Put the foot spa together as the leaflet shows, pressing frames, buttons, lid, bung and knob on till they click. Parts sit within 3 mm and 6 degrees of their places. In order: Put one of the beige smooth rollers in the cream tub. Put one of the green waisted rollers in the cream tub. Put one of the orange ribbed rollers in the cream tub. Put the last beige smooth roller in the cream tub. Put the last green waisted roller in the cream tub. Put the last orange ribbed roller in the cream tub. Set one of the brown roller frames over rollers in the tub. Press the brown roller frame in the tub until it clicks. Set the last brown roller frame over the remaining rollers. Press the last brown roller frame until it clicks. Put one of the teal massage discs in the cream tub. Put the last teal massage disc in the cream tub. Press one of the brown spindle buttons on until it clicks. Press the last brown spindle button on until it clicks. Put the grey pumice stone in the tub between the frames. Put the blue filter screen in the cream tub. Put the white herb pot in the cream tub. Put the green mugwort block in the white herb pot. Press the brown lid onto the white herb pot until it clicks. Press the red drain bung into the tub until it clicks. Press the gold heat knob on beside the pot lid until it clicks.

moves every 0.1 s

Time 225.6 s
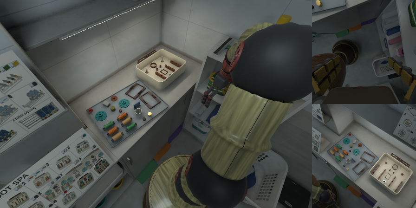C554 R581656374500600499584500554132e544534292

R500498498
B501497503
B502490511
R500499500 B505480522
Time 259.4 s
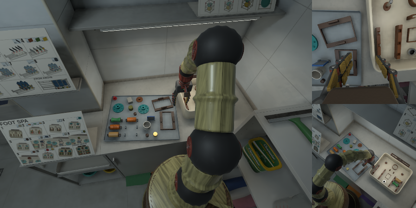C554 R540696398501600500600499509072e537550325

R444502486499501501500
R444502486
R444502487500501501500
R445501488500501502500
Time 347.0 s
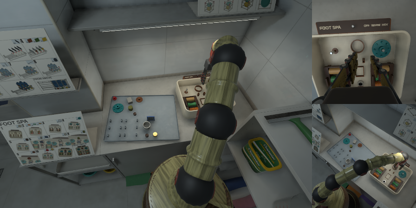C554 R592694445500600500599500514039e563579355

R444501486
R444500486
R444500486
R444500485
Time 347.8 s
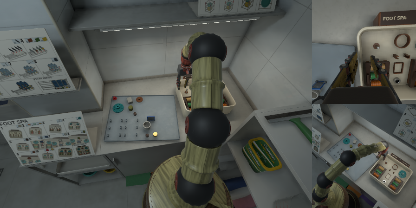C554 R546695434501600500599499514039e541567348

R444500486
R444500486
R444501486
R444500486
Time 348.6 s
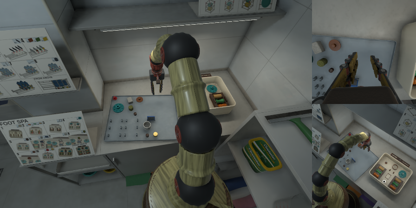C554 R501697424501600500599499514039e520563342

R444500485
R444501485500499501500
R444501486
R444500486
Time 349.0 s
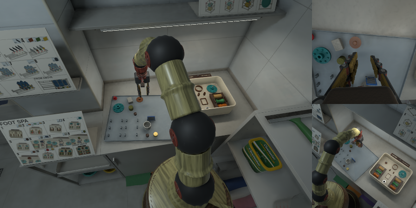C554 R478698419501600500599499515039e509564340

R444500486
R444500486
R445500487
R445501486
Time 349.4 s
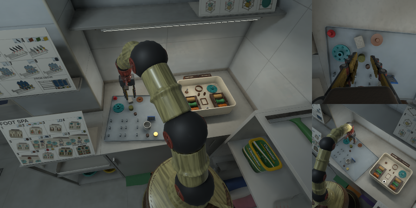C554 R458699414501600500599499515039e498567338

R445503487
R448508487
R457520489
R469528492
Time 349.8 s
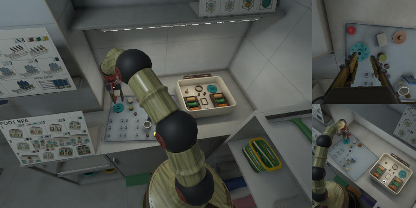C554 R435705409501600500599499515039e487573338

R484528496
R495519499
R501508500
hold
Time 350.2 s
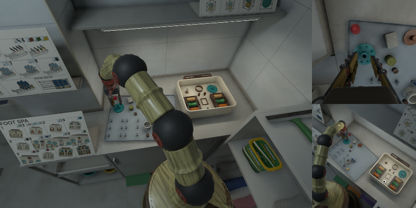C554 R432712408501600500599499515039e483579340

R502498499500500501500
hold
hold
hold
hold
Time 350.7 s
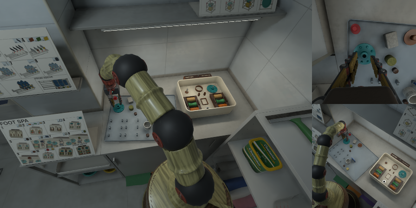C554 R432712408500600500599500515039e483579340

R503498501
hold
R503499501
hold
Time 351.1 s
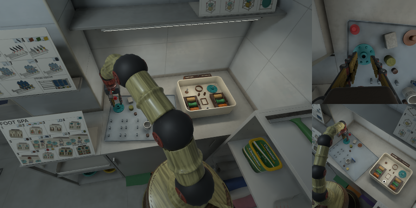C554 R433712408500600500599500515039e483579340

hold
hold
R501506498
R500515497
R501519497
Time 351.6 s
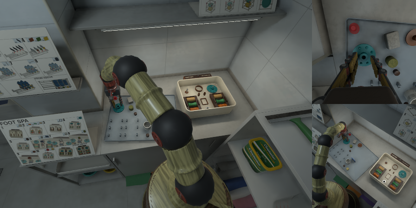C554 R432717408500600499599500515039e482581341

R501514499
R502507500
hold
hold
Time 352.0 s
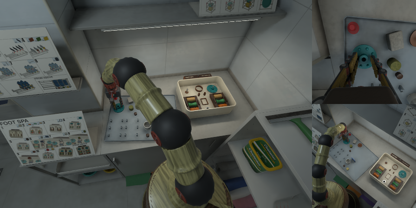C554 R433720408500600500599500515039e481583342

R501498499500500500479
hold
hold
hold
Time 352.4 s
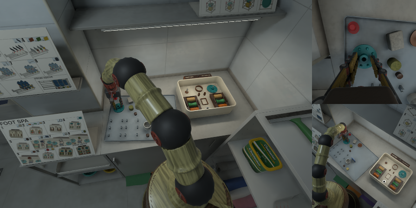C554 R433720408500600499599500515038e481583342

hold
hold
hold
hold
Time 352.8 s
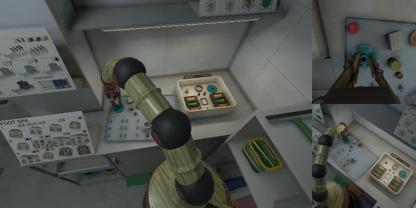C554 R433720408500600499599500515026e481583342

hold
hold
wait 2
R502488500
R503477500
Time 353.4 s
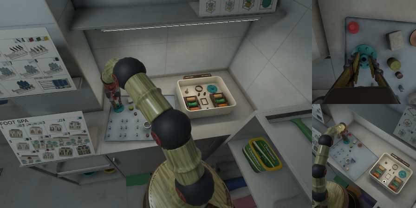C554 R433719407500600499599500515026e482582341

R508462502
R516456503500499500500
R529457507500497500500
R542466510499497500500
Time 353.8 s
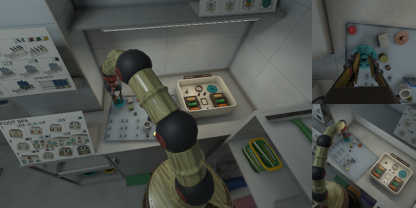C554 R437705409500600500599500516026e488572338

R551479513499496500500
R554487514500496499500
R556493514500496499500
R556493514500496499500
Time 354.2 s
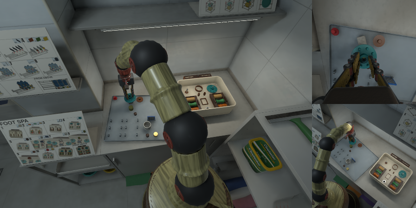C554 R459697415499600500597501522026e499566338

R556493514500496499500
R556492513500496499500
R555492513500496499500
R555493513500495500500
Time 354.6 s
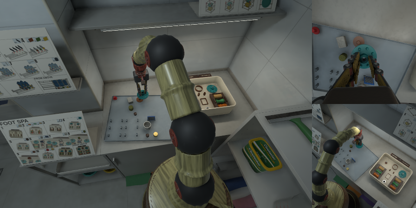C554 R482695421499600499596501528026e510563340

R555493514501495499500
R555493514501496499500
R555492513500496499500
R555492513500496499500
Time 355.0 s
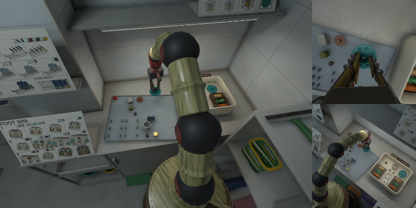C554 R504693426499600499594501534026e521562342

R554492514501496499500
R554493513501496499500
R554493513500496499500
R554493512500496499500
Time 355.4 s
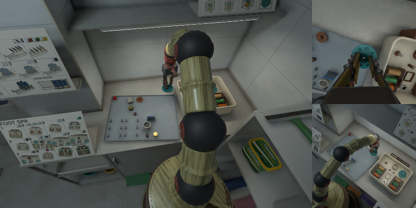C554 R526690433499600499592501540026e531563344

R554492513500496499500
R554492513500496500500
R554495513501496500500
R552502512501496499500
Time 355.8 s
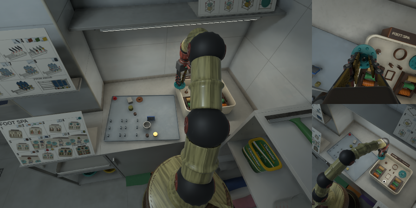C554 R546688438499600499590501544026e541566348

R543516510501496499500
R532528507
R517531503500499499500
R506523501
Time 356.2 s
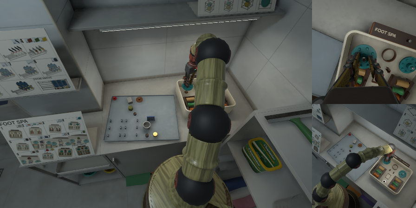C554 R562698442499600499588501548026e548574353

R500511499
hold
hold
hold
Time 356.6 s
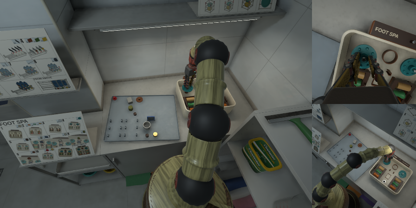C554 R563701442500600499587500549026e548575354

hold
R499499498
R498498497
hold
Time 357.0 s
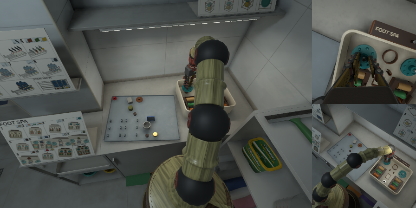C554 R562702442500600499587501549026e548575354

hold
R499498499
hold
R499499499
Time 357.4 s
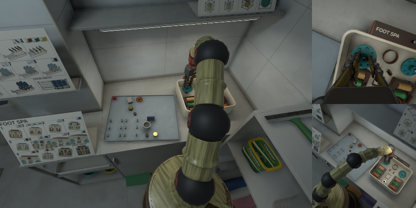C554 R562702442500600499587501548026e548575354

R500501499
R500503498
R500504499
R500505499
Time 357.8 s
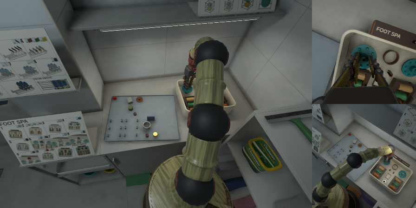C554 R562703442500600499587501548026e548576355

R500505499
R500504498
R500503498
R499503498
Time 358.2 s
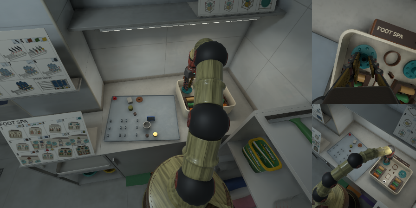C554 R562706442500600499587501549026e548577355

R499504499
R499504499
R500504499
R500504498
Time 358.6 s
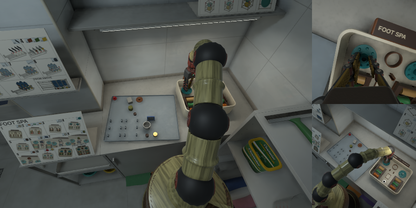C554 R562708442500600499587501549026e548579356

R500504498
R500504498
R500504499
R500504499
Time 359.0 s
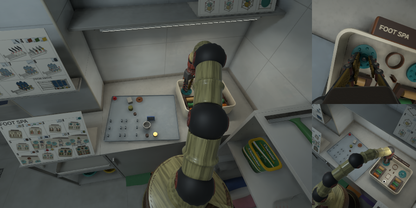C554 R562711442500600499587501549026e548580357

R499504499
R499502499
hold
hold
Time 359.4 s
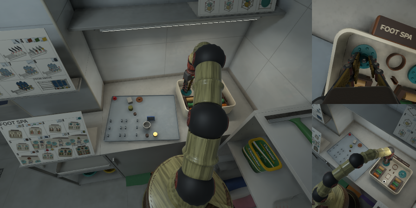C554 R562713442500600499587500549026e548581358

R500498498500499500510
R500498498500499500509
hold
hold
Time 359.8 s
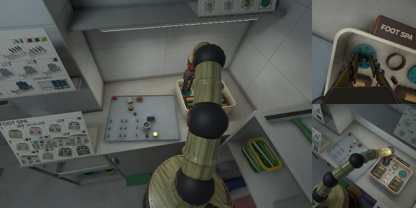C554 R562713442500600499587501549034e548581358

hold
hold
R499495499
R499486499
R498474498
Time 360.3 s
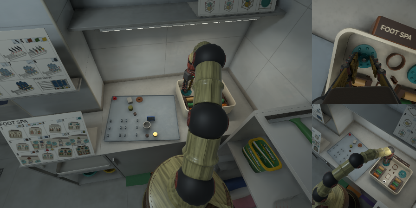C554 R562711442500600499587501549035e548580357

R494460496
R486455491500501500500
R471462485
R458478478500501500500
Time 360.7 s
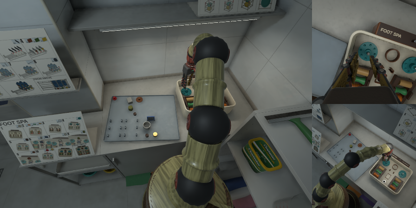C554 R556696439500600500587500549035e544570350

R451494475499501500500
R450504474499502500500
R450510474
R450510474500502501500
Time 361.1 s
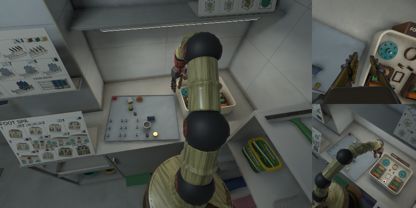C554 R536696429501600499588500547035e535564344

R449509474
R449509474500501501500
R449510474500501501500
R449510474500502501500
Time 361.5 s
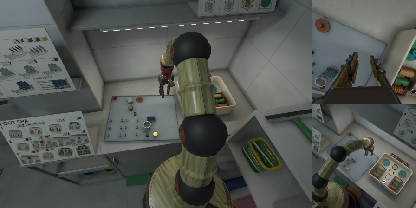C554 R516701419500600500589500545035e525562340

R449510474
R449509474499501501500
R450509474499501501500
R450510474500502501500
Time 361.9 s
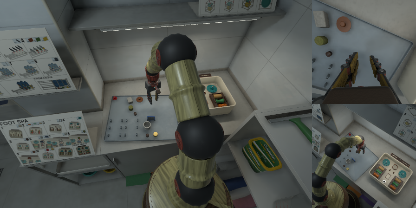C554 R495705409500600499590500543035e515562337

R449510474
R450510475500501501500
R452509476500501501500
R457509478
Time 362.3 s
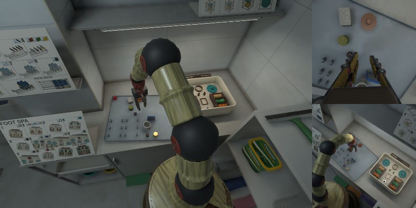C554 R477710400500600500591500542035e505563334

R467506483500501501500
R479503488
R491500495
hold
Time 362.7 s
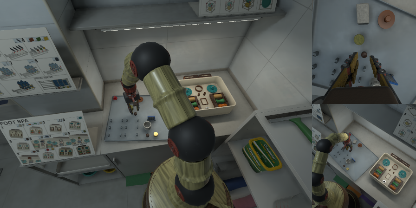C554 R465712394500600500591500540035e499564332

hold
hold
hold
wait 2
R502498500
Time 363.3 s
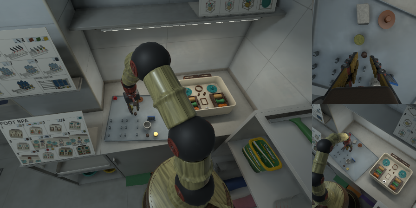C554 R465712394500600500591500540035e499564333

hold
hold
hold
R501505499
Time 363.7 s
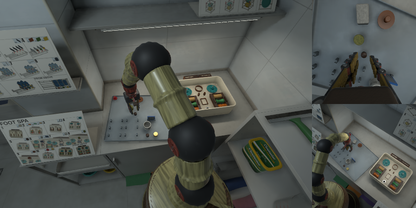C554 R465712394500600500591500540035e499564333

R501513499
R501519499
R500519500
R501516499
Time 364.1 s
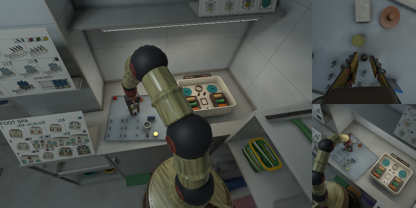C554 R465720394500600500591500540035e498569335

R501512498500500500500
R501506499
hold
hold
R502498499500500500478
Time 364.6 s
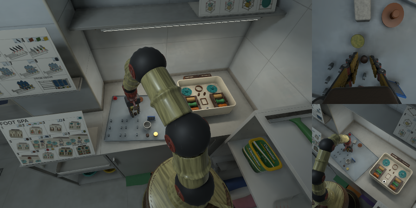C554 R465723394500600500591500540035e497571337

hold
hold
hold
hold
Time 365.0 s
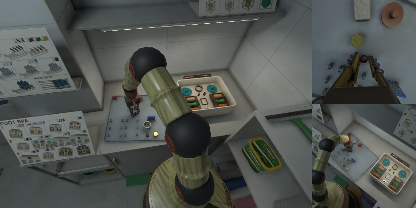C554 R465723394500600500591500540024e497571337

hold
hold
hold
R500498500500500500492
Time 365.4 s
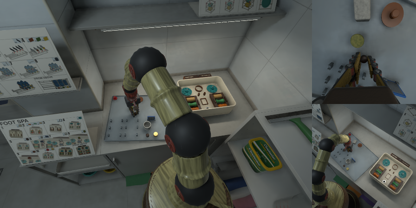C554 R465723394500600500591500540020e497571337

hold
hold
hold
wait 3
R502488499
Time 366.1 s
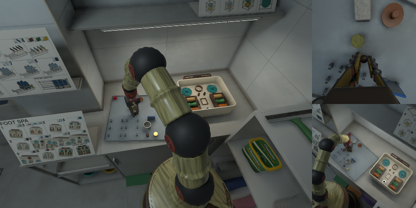C554 R465723394500600499591500540020e497571337

R503477500
R508462503500501501500
R517456504
R530457510500501500500
